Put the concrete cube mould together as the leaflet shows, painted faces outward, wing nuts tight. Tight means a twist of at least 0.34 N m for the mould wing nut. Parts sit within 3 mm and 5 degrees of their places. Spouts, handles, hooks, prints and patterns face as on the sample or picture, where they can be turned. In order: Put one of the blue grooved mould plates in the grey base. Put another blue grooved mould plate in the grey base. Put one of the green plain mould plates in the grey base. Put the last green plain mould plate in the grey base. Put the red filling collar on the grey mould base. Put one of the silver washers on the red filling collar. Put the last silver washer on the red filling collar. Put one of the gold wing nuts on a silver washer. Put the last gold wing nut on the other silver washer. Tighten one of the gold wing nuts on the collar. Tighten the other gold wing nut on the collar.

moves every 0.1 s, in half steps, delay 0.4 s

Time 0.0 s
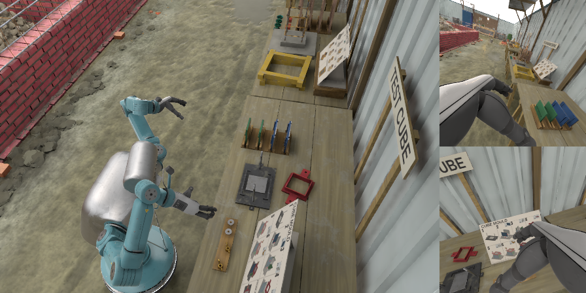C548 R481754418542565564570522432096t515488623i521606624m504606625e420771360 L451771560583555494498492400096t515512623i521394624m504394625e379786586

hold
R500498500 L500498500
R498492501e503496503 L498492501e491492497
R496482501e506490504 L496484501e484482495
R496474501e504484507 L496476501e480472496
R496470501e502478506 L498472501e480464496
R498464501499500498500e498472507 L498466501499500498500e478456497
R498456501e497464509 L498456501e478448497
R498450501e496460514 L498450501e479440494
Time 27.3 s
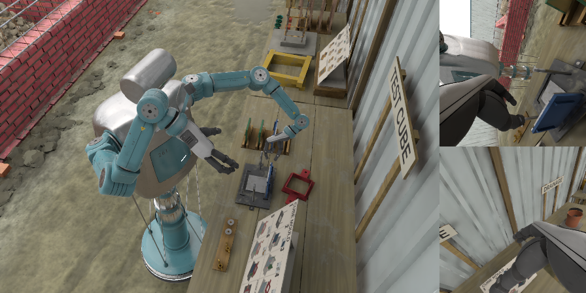C548 R503666399565565540534521409096t515488623i521606624m504606625e425692394 L558804512484582444597504478013t515473625i515433626m507456574e541730565

hold
B500500503
B499499511
B499499523
B498499535
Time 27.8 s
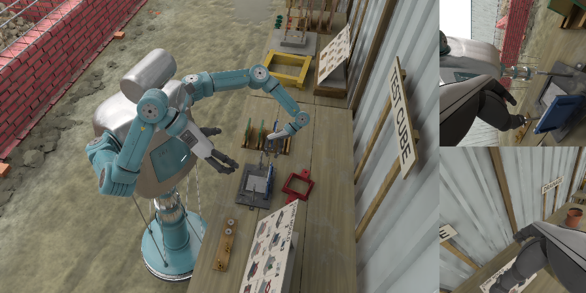C548 R503666399565565540534521409096t515488623i521606624m504606625e425692394 L558803513484581444597504478013t515473625i515433626m507456574e540729567

B498498546
B497498555
B497497563
B497497569
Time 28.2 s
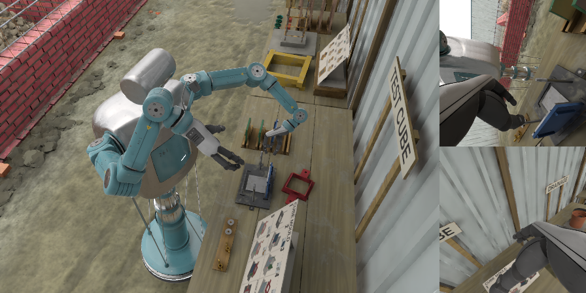C548 R507666403563565543539521410096t515488623i521606624m504606625e429692394 L557803519486582444598504482013t515473625i515433626m507456574e537729571

B497497572
B497497574
B497497574
B496497571
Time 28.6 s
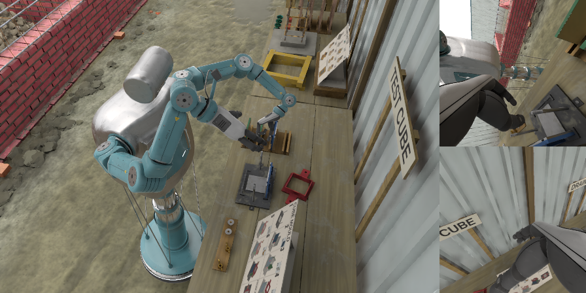C548 R522666420554565553554521419096t515488623i521606624m504606625e445692396 L550803543497581442600504501013t515473625i515433626m507456574e523729589

B496497566
B497498560
B498498552
B498498543
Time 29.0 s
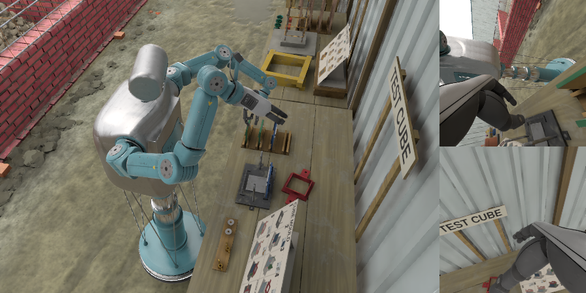C548 R537666445540565564572522434096t515488623i521606624m504606625e468691404 L536803572510581443597504523013t515473625i515433626m507456574e499729610

B499499532
B499499520
B500500508
hold
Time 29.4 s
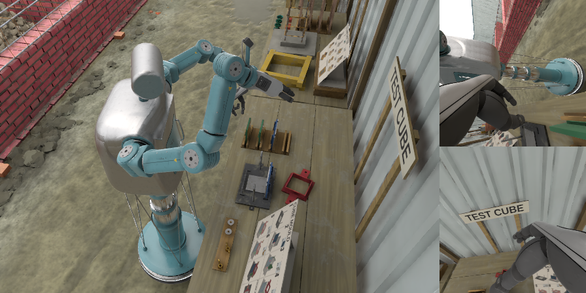C548 R544666467528565571582521447096t515488623i521606624m504606625e484691415 L520803591520581446591504540013t515473625i515433626m507456574e476729622

hold
hold
hold
L509502497500492500500t500502500i500498500
